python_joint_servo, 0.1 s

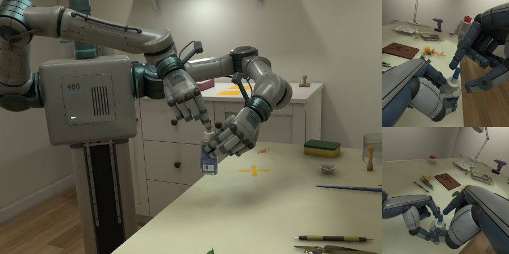R joints 135 -10 73 88 75 67 -83, 443 275 188, 3 39 -92, 100 -6 0, 15, tips 15 24 122, 15 71 123, 6 37 86, -8 32 79, -18 32 71. L joints 55 102 119 112 136 58 156, 451 282 124, -17 -77 -61, -98 21 1, 22, tips 17 -26 122, 24 -62 123, 6 -63 123, -8 -28 64, -17 -31 56. Torso joints 634. Camera 1311 95 400, -96 16 -24, 18 98 -6
right.servo_j([2.353, -0.173, 1.279, 1.537, 1.304, 1.164, -1.457])
right.gripper.move(0.015)
right.move_thumb(0.015, 0.024, 0.122)
right.move_index(0.015, 0.071, 0.123)
right.move_middle(0.006, 0.037, 0.086)
right.move_ring(-0.008, 0.032, 0.079)
right.move_little(-0.018, 0.032, 0.071)
left.servo_j([0.955, 1.781, 2.068, 1.948, 2.376, 1.010, 2.721])
left.gripper.move(0.022)
left.move_thumb(0.017, -0.026, 0.122)
left.move_index(0.024, -0.062, 0.123)
left.move_middle(0.006, -0.063, 0.123)
left.move_ring(-0.008, -0.028, 0.064)
left.move_little(-0.017, -0.031, 0.056)
torso.move(0.634)

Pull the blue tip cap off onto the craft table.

right.servo_j([2.226, -0.146, 1.374, 1.533, 1.127, 1.298, -1.502])
right.move_thumb(0.015, 0.025, 0.122)
right.move_index(0.015, 0.072, 0.123)
right.move_ring(-0.008, 0.031, 0.078)
left.gripper.move(0.007)
left.move_thumb(0.020, -0.057, 0.108)
left.move_index(0.021, -0.048, 0.119)
left.move_middle(0.005, -0.050, 0.117)
left.move_little(-0.016, -0.031, 0.058)
